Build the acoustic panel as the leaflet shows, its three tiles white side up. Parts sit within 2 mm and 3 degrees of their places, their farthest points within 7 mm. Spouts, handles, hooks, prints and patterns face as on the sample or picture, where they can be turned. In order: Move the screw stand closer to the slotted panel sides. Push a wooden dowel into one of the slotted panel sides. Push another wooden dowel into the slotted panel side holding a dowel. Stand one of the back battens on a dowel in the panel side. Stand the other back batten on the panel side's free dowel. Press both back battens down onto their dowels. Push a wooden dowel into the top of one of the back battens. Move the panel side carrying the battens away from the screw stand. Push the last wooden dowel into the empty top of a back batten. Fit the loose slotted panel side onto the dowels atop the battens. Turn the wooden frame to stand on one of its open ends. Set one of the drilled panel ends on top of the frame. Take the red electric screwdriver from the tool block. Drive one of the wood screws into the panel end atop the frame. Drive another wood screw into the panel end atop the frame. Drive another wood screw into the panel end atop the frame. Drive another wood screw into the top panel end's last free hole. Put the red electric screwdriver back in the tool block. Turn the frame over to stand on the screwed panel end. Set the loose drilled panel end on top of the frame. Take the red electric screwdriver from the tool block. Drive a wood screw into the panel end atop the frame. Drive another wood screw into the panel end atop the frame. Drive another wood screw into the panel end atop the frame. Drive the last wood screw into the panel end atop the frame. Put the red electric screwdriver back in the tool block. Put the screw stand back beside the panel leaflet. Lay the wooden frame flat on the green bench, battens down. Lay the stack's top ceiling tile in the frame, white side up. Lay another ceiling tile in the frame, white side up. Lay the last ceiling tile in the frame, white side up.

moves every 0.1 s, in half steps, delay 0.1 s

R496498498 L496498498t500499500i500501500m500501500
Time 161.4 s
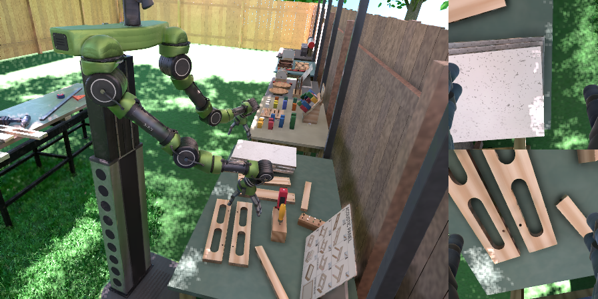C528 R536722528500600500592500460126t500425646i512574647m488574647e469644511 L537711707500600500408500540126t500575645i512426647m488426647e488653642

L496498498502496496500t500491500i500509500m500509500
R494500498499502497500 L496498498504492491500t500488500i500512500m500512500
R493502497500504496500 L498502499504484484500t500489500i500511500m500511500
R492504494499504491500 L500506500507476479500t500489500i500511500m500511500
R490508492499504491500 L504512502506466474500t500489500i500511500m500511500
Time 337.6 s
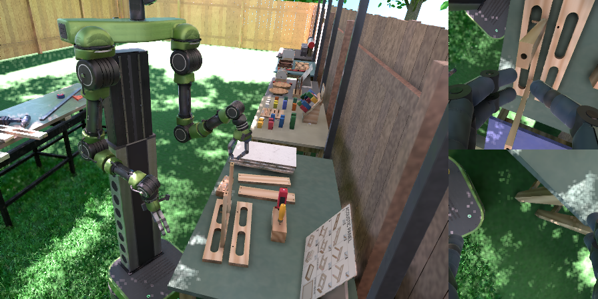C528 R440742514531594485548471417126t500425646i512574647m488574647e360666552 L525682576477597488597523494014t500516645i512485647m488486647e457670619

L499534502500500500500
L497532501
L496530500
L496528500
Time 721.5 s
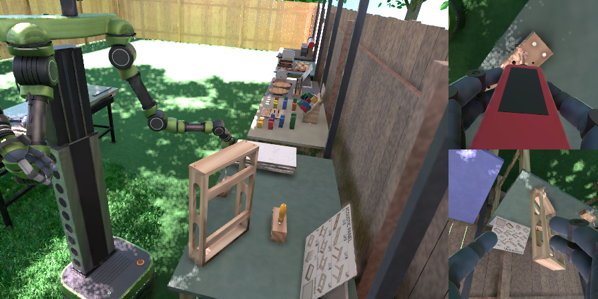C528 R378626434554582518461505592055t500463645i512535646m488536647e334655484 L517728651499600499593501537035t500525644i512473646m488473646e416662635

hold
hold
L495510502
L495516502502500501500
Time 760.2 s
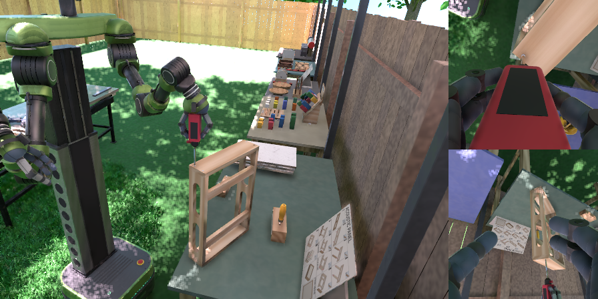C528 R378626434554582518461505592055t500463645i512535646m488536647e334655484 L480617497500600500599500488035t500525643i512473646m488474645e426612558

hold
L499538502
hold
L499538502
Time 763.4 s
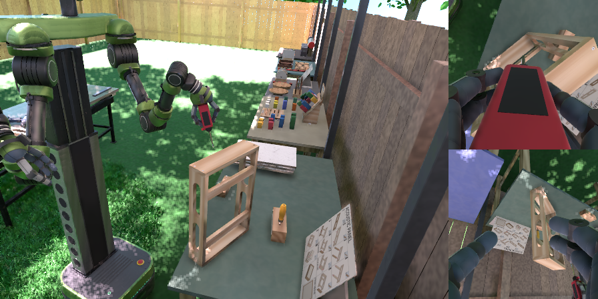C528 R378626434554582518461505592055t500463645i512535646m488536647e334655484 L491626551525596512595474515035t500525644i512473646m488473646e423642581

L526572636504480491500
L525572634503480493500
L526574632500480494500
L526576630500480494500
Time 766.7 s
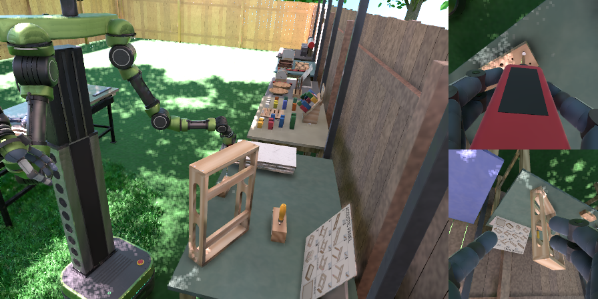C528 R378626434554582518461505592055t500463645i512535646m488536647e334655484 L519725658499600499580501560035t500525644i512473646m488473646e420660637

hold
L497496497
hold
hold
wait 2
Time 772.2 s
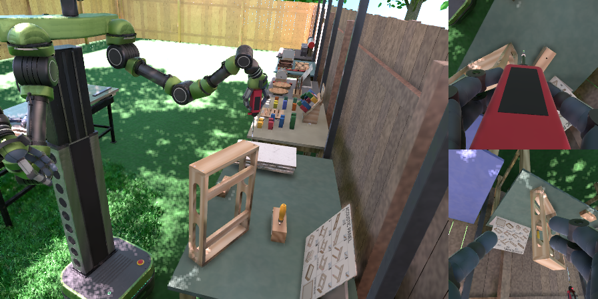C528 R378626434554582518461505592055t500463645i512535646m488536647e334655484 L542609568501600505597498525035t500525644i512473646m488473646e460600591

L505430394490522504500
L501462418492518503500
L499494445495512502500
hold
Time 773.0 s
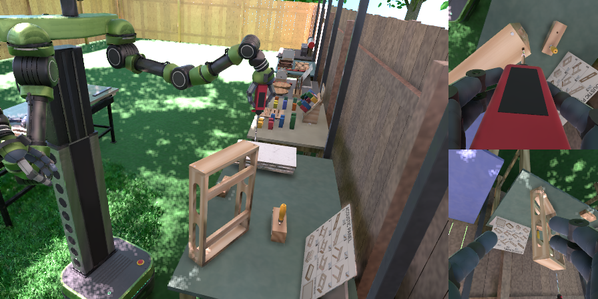C528 R378626434554582518461505592055t500463645i512535646m488536647e334655484 L543601550498600500599502513035t500525644i512473646m488473646e460587585

hold
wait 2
L498496506
L497496507
hold
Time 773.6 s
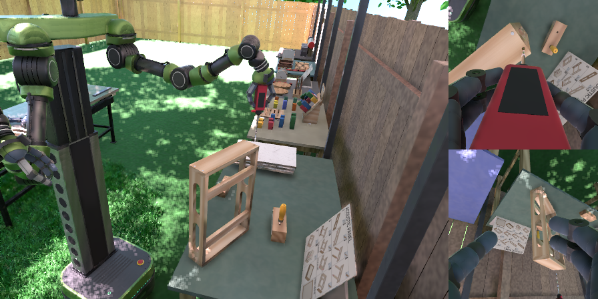C528 R378626434554582518461505592055t500463645i512535646m488536647e334655484 L543602550498600500599502513035t500525644i512473646m488473646e460587585

L497496507
hold
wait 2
L496504505
L493510506
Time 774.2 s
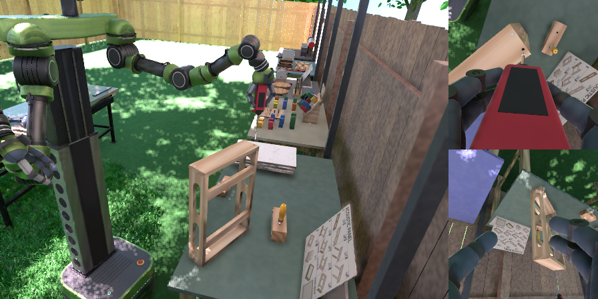C528 R378626434554582518461505592055t500463645i512535646m488536647e334655484 L543602550498600500599501513035t500525644i512473646m488473646e460587585

L491516505498500499500
L493516506
L494512504
hold
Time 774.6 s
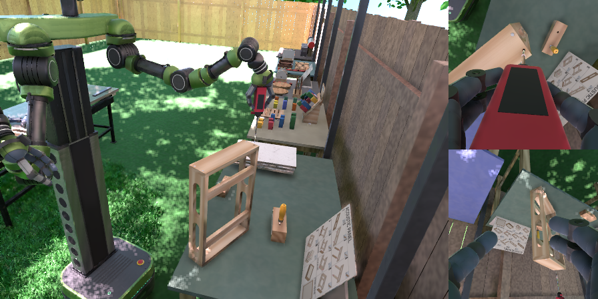C528 R378626434554582518461505592055t500463645i512535646m488536647e334655484 L543605550499600499599501513035t500525644i512473646m488473646e460591586

hold
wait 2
L497510503
L498522504
L498534504
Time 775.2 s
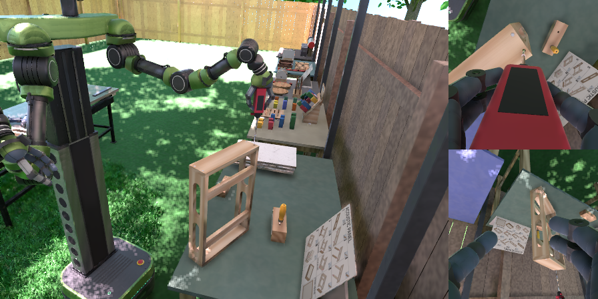C528 R378626434554582518461505592055t500463645i512535646m488536647e334655484 L543606550499600499599501513035t500525644i512473646m488473646e459592586

L498536504
L498528506
hold
L496504505
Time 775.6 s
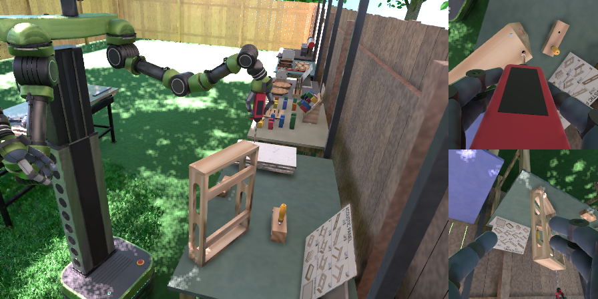C528 R378626434554582518461505592055t500463645i512535646m488536647e334655484 L543611550499600499599501513035t500525644i512473646m488473646e459596586

hold
hold
hold
L498504504
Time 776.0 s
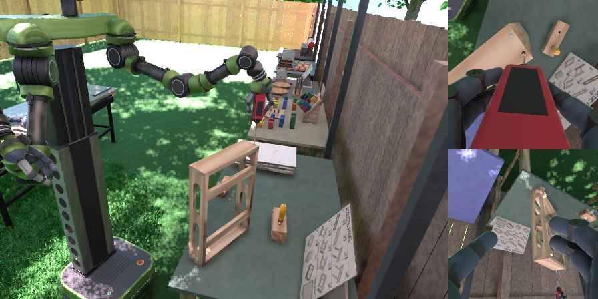C528 R378626434554582518461505592055t500463645i512535646m488536647e334655484 L543611550499600499599501513035t500525644i512473646m488473646e459596586

L498508504
L498514504
L496520505
L498524504502500501500
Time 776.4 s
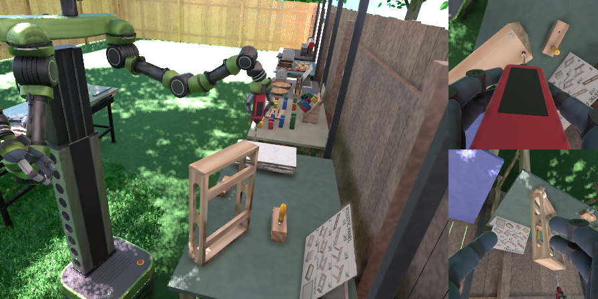C528 R378626434554582518461505592055t500463645i512535646m488536647e334655484 L543612550499600499599501513035t500525643i512473646m488473646e459596586

L498526504
L501528503
hold
L500530504
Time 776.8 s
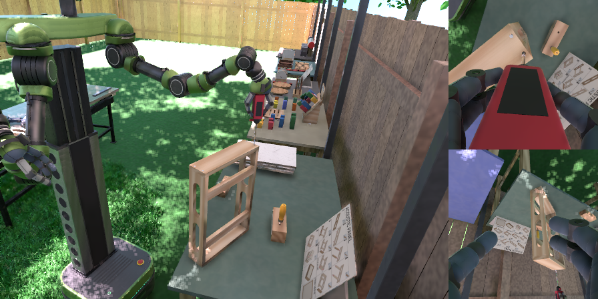C528 R378626434554582518461505592055t500463645i512535646m488536647e334655484 L542612550500600499599500513035t500525643i512473646m488473646e458596586

L500530504
L500532504
L500532504
L500532504
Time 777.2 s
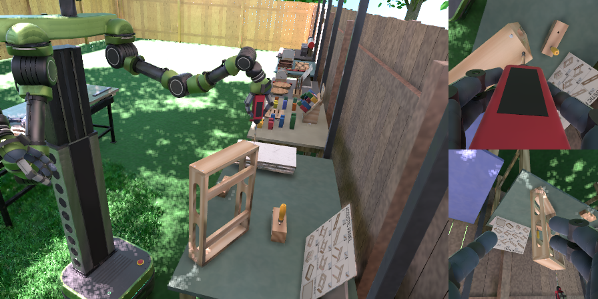C528 R378626434554582518461505592055t500463645i512535646m488536647e334655484 L542612550500600499599500513035t500525643i512473646m488473646e458597586

L500532504
L500532504
L500532504
L500532504
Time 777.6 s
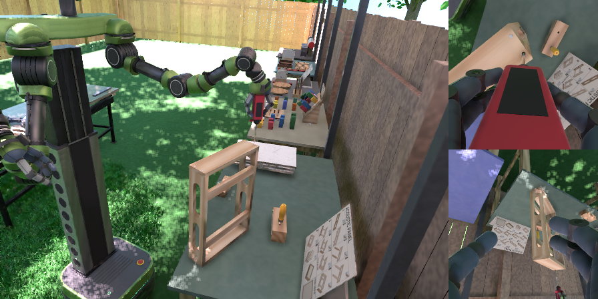C528 R378626434554582518461505592055t500463645i512535646m488536647e334655484 L542613550500600499599500513035t500525643i512473646m488473646e458597586

L500532504
L500532504
L501534503
hold
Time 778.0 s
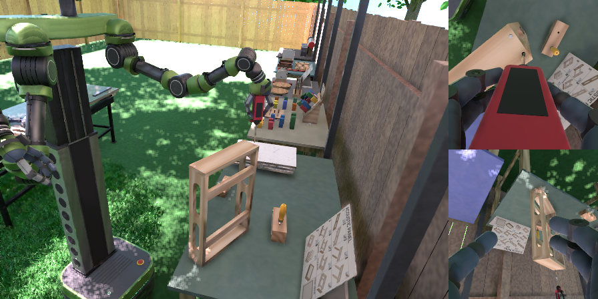C528 R378626434554582518461505592055t500463645i512535646m488536647e334655484 L542613550500600499599500513035t500525643i512473646m488474646e458597586

hold
L500534504
hold
L500534504
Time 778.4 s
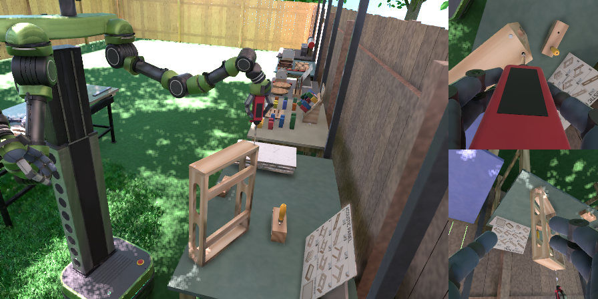C528 R378626434555582518461505592055t500463645i512535646m488536647e334655484 L542614550500600499599500513035t500525643i512473646m488474646e458597586

hold
L500534504
L500534504
L500534504
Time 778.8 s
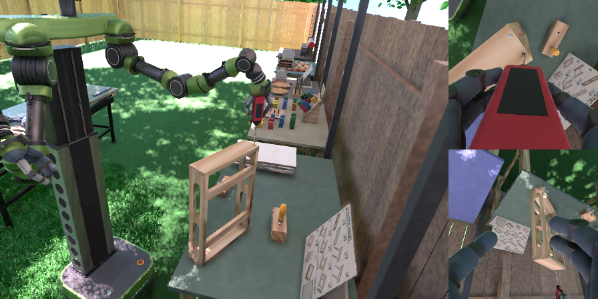C528 R378626434554582518461505592055t500463645i512535646m488536647e334655484 L542614550500600499599500513035t500525643i512473646m488474646e458597586

L500534504
L501534503
L501536503
Lm500535486
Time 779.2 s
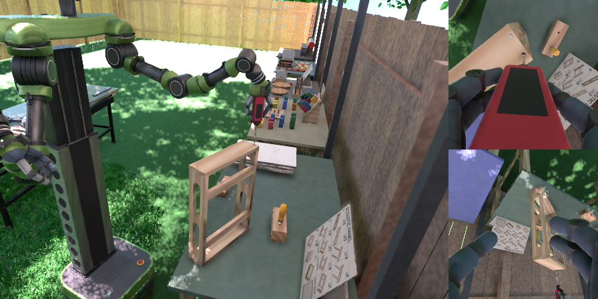C528 R378626434555582518461505592055t500463645i512535646m488536647e334655484 L542614550500600499599500513035t500525643i512473646m488474646e458598586

hold
L500536504
hold
L500536504
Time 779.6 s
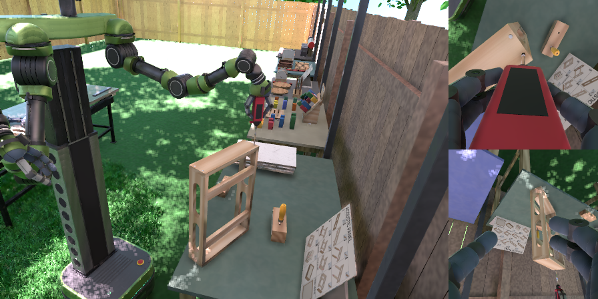C528 R378626434555582518461505592055t500463645i512535646m488536647e334655484 L542615550500600499599500514035t500525643i512473646m488474646e458598586

L500536504
hold
L500536504
L500536504
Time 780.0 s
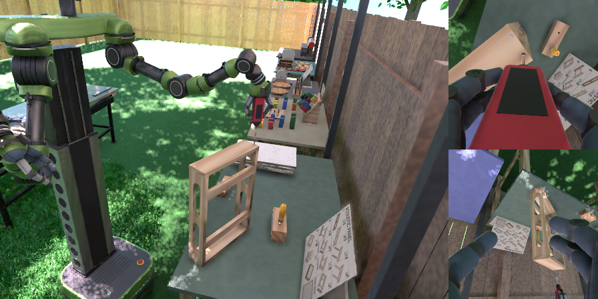C528 R378626434555582518461505592055t500463645i512535646m488536647e334655484 L542615550500600499599500514035t500525643i512473646m488474646e458598586

L501538503
hold
L501538503
hold
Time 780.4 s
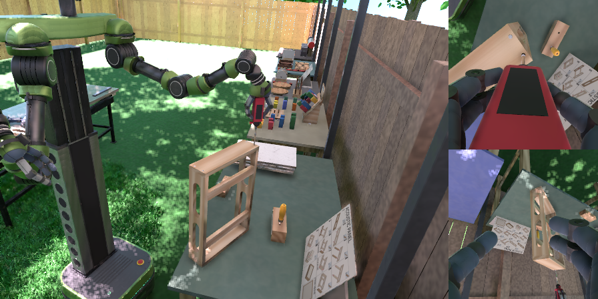C528 R378626434555582518461505592055t500463645i512535646m488536647e334655484 L542615550500600499599500514035t500525643i512473646m488474646e458598586

L500538504
L500538504
L500538504
L500538504
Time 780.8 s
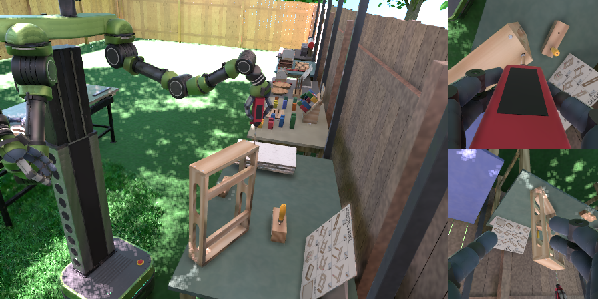C528 R378626434555582518461505592055t500463645i512535646m488536647e334655484 L542616550500600499599500514035t500525643i512473646m488474645e458598586

L500540504
hold
L501540503
L501540503
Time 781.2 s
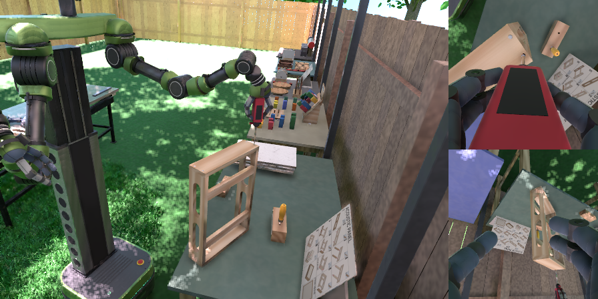C528 R378626434555582518461505592055t500463645i512535646m488536647e334655484 L542616550500600499599500514035t500525643i512473646m488474645e458599586

L501540503
hold
L501540503
L500542504
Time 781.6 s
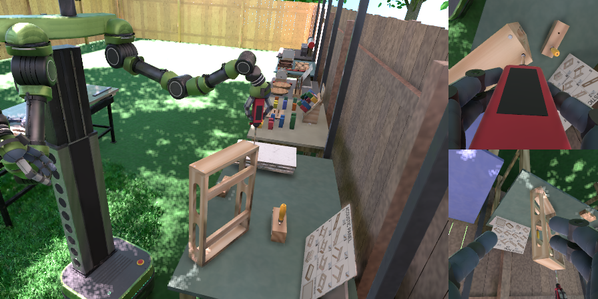C528 R378626434555582518461505592055t500463645i512535646m488536647e334655484 L542616550500600499599500514035t500525643i512473646m488474645e458599586

hold
L500542504
hold
L501542503
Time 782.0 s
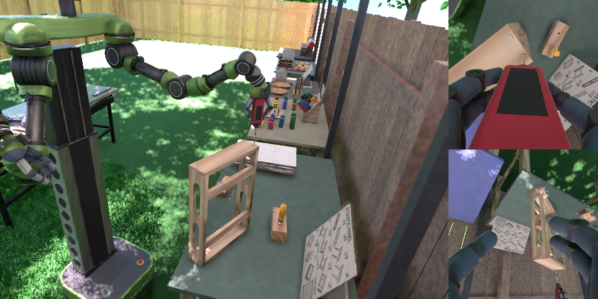C528 R377626434555582518461505592055t500463645i512535646m488536647e334655484 L542617550500600499599500514035t500525643i512473646m488474645e458599587

hold
hold
hold
hold
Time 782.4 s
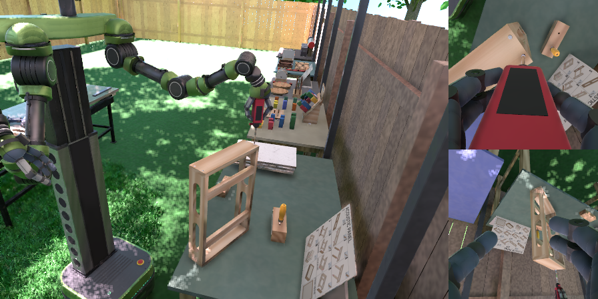C528 R377626434555582518461505592055t500463645i512535646m488536647e334655484 L542617550500600499599500514035t500525643i512473646m488474645e458599587

hold
L501540503
hold
L501540503
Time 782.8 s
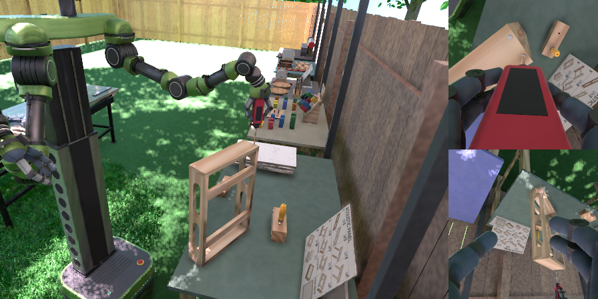C528 R378626434555582518461505592055t500463645i512535646m488536647e334655484 L542617550500600499599500514035t500525643i512473646m488474645e458599586

hold
L500540504
hold
L500540504
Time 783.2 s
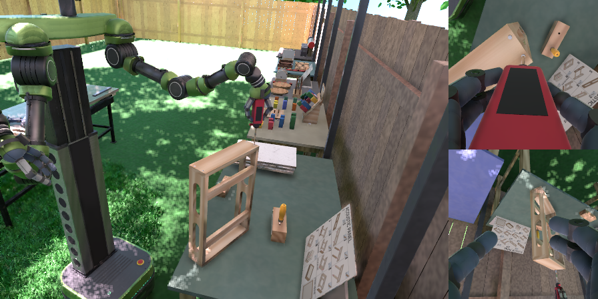C528 R378626434555582518461505592055t500463645i512535646m488536647e334655484 L542617550500600499599500515035t500525643i512473646m488474645e458600587

L501542503
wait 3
L501544503
hold
hold
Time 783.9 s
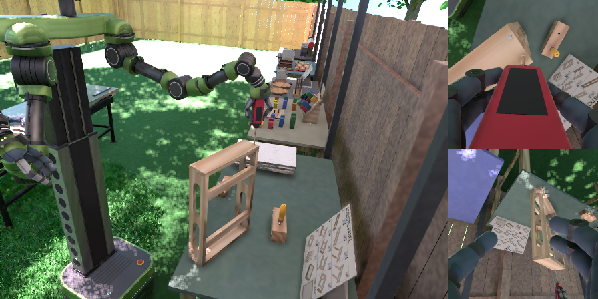C528 R377626434555582518461505592055t500463645i512535646m488536647e334655484 L542617551501600499599500515035t500525643i512473646m488474645e458600587

L501524503
L501502503
L501478503
L501452503
L495430507500504500500
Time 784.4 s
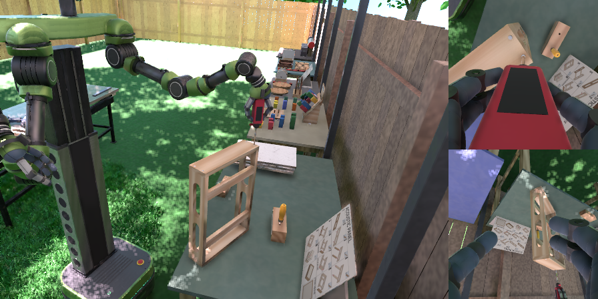C528 R379627434554582518461505592055t500463645i512535646m488536647e334655484 L543617550498600500599502514035t500525644i512473646m488473646e458598586

L489416517499500497500
L476444548500490496500
L466482581502478496500
L463520610502470496500
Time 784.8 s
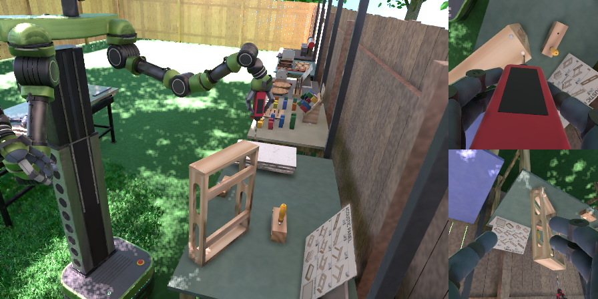C528 R378626434554582518461505592055t500463645i512535646m488536647e334655484 L541607555500600500599500517035t500525644i512473646m488473646e459598587

L462542625502468496500
L460552633502468496500
L457556636502468496500
L453554636501470498500
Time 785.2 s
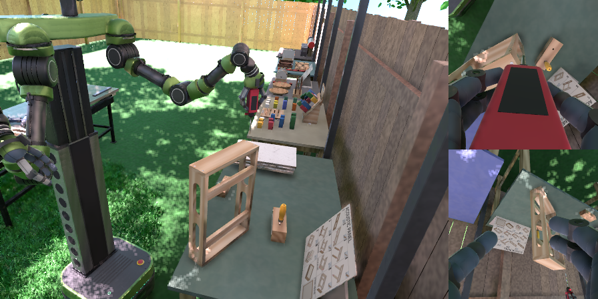C528 R378626434554582518461505592055t500463645i512535646m488536647e334655484 L536613571502600501595498531035t500525644i512473646m488473646e457614595

L450552637501472498500
L448550637503474499500
L450550637503476499500
L452550638502476501500
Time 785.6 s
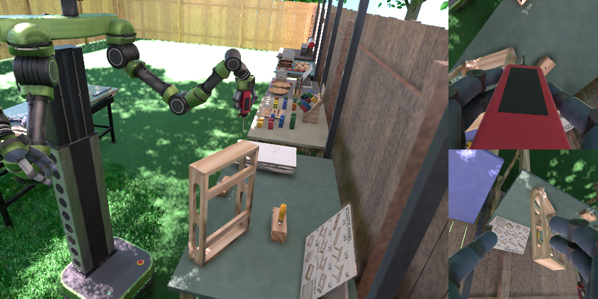C528 R378626434554582518461505592055t500463645i512535646m488536647e334655484 L529621591504600501590496544035t500525644i512473646m488473646e452628605

L452550638500478500500
L452548638500480500500
L450548637500482500500
L448546637500482500500
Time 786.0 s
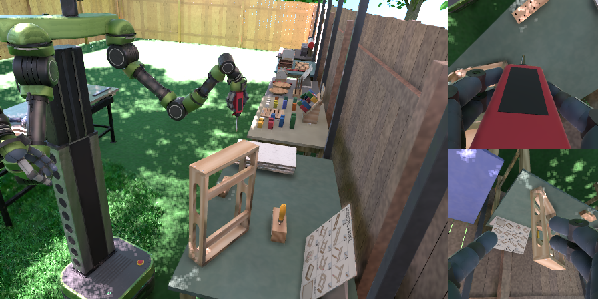C528 R378626434554582518461505592055t500463645i512535646m488536647e334655484 L521630614504600502583496555035t500525644i512473646m488473646e447638616

L448544637500482500500
L448542637499484502500
L448540637499486502500
L448540637499486502500
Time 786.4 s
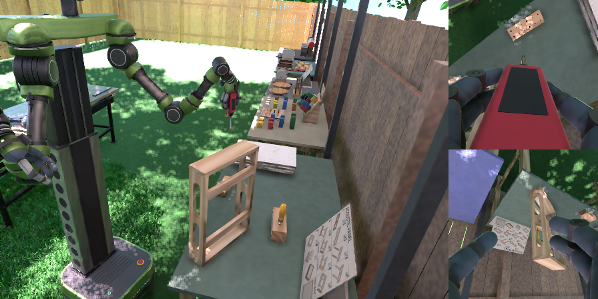C528 R378626434554582518461505592055t500463645i512535646m488536647e334655484 L514636634504600502578496562035t500525644i512473646m488473646e441646627

L448538637499488502500
L448536637499488502500
L448536637499488502500
L445534638499488502500
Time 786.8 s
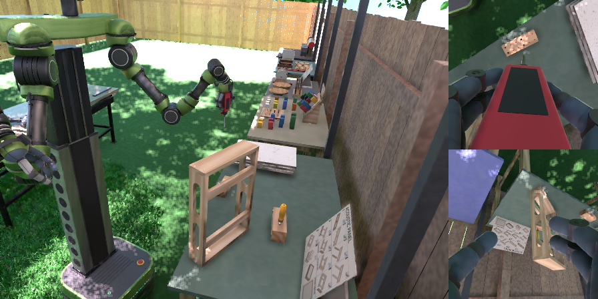C528 R378626434554582518461505592055t500463645i512535646m488536647e334655484 L507643654503600501574497567035t500525644i512473646m488473646e434651637

L446532636499488502500
L446528631498486504500
L450526620498486504500
L461518594499484502500
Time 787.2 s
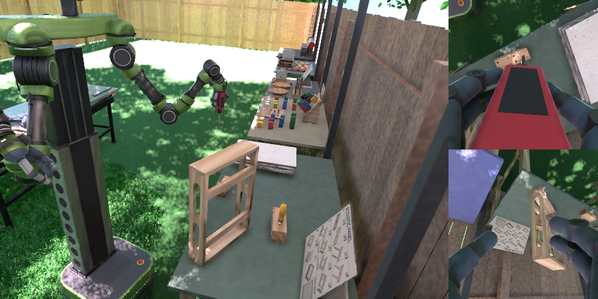C528 R378626434554582518461505592055t500463645i512535646m488536647e334655484 L500647672501600500570499571035t500525644i512473646m488473646e428654645

L473512565499484502500
L483504536
hold
hold
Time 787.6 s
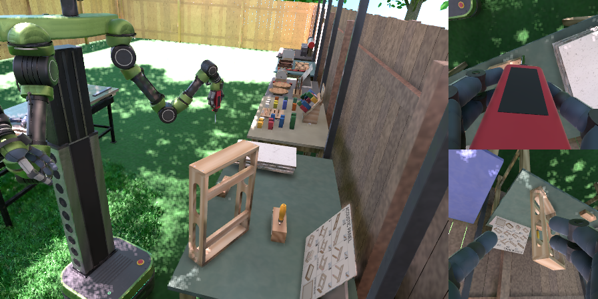C528 R378626434554582518461505592055t500463645i512535646m488536647e334655484 L496650682500600500565500576035t500525644i512473646m488473646e427654649

hold
hold
hold
hold
hold
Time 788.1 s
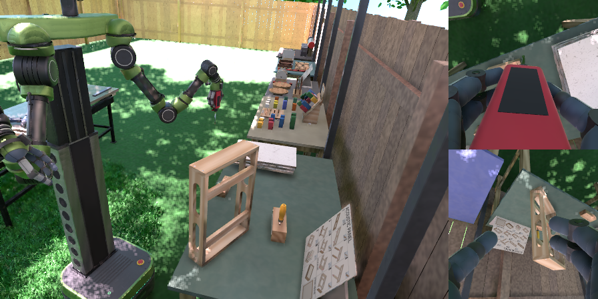C528 R378626434554582518461505592055t500463645i512535646m488536647e334655484 L496650683500600500564500577035t500525644i512473646m488473646e427655649

L499496497
hold
hold
L496498498
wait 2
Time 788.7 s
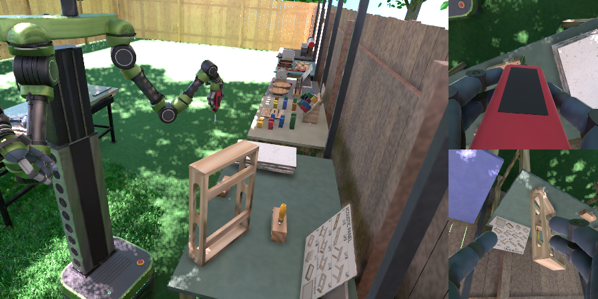C528 R378626434554582518461505592055t500463645i512535646m488536647e334655484 L496650682500600500564500577035t500525644i512473646m488473646e427655648

hold
L497496501
B500504495
B500511487
B500519476
B500526467
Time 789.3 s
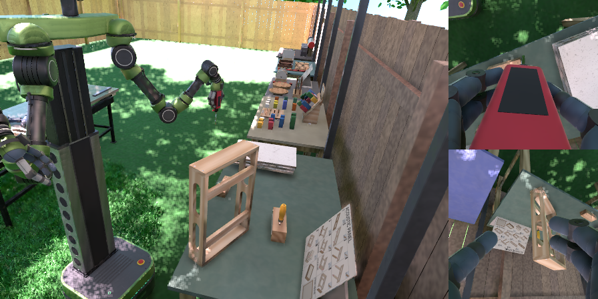C528 R376627435555582517464505593055t500463645i512535646m488536647e332655487 L499649680500600500566500575035t500525644i512473646m488473646e430655649

B500534458
B500541449
B500547441
B501552434
